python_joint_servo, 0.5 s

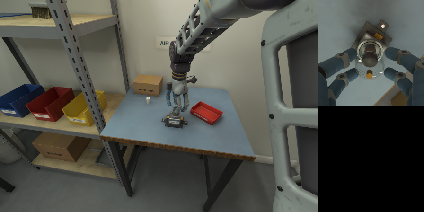R joints -21 30 97 0 53 167, 842 210 104, 0 1 -100, -83 -56 0, 41, tips 18 -28 146, 18 29 146, -18 29 146, -18 -29 146. Torso joints 320. Camera 325 204 505, 78 13 -61, 16 -99 0
arm.servo_j([-0.372, 0.523, 1.688, 0.007, 0.927, 2.913])
arm.gripper.move(0.041)
arm.move_thumb(0.018, -0.028, 0.146)
arm.move_index(0.018, 0.029, 0.146)
arm.move_middle(-0.018, 0.029, 0.146)
arm.move_ring(-0.018, -0.029, 0.146)
torso.move(0.320)

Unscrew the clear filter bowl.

arm.servo_j([-0.372, 0.523, 1.688, 0.006, 0.921, 2.853])
arm.gripper.move(0.012)
arm.move_thumb(0.019, -0.012, 0.143)
arm.move_index(0.018, 0.009, 0.142)
arm.move_middle(-0.018, 0.009, 0.142)
arm.move_ring(-0.018, -0.010, 0.142)
